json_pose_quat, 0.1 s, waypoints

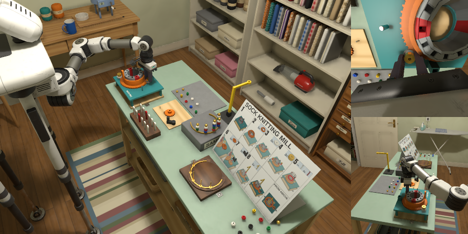R 718 69 100, 0 0 -100, -21 98 0, 25. Base. Camera 179 -1167 1083, 36 62 -69, 86 -50 0
{"arm": {"position": [0.718, 0.069, 0.100], "rotation": [0.002, 0.106, -0.994, 0.000], "gripper": 0.025}, "base": [0.000, 0.000, 0.000]}

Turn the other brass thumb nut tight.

{"arm": {"position": [0.719, 0.069, 0.099], "rotation": [0.002, -0.055, -0.998, 0.000], "gripper": 0.015}}
